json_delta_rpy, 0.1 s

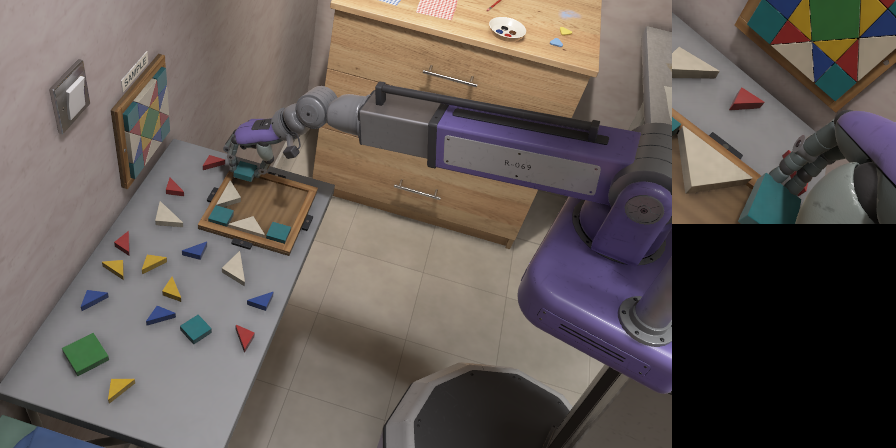R 748 129 49, 9 5 -99, 95 29 10, 34, tips 15 22 122, 24 71 123, 6 72 123, -8 29 65, -17 31 56. Base. Camera 115 1016 1071, 29 -62 -73, -84 -53 12

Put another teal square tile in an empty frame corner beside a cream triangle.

{"arm": {"position": {"x": 0.0, "y": -0.9, "z": -4.2}, "rotation": {"roll": -0.5, "pitch": -0.1, "yaw": -0.4}, "grip": 0.21}}
